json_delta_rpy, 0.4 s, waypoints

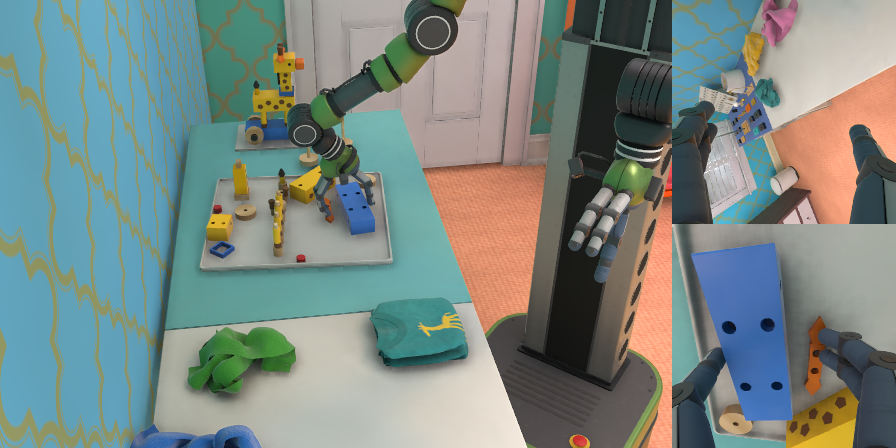R 260 -475 35, -4 4 -100, 76 -65 -5, 90, tips 0 -65 146, 12 41 147, -12 42 147. L 600 221 382, 75 0 -66, -66 0 -75, 126, tips 0 75 145, 12 -74 147, -12 -74 147. Base. Camera 1478 479 1029, -65 -52 -56, -61 79 -4

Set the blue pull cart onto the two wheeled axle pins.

{"right": {"position": {"x": 0.0, "y": -0.1, "z": 0.0}, "grip": 0.65, "thumb": {"thumb_x": 0.0, "thumb_y": 0.1, "thumb_z": 0.1}, "index": {"index_x": 0.0, "index_y": -7.8, "index_z": 0.0}, "middle": {"middle_x": 0.0, "middle_y": -7.9, "middle_z": 0.0}}, "left": {"position": {"x": -0.1, "y": 0.1, "z": 0.1}}, "base": {"forward": -0.2, "left": -0.1, "turn_left": 0.0}}
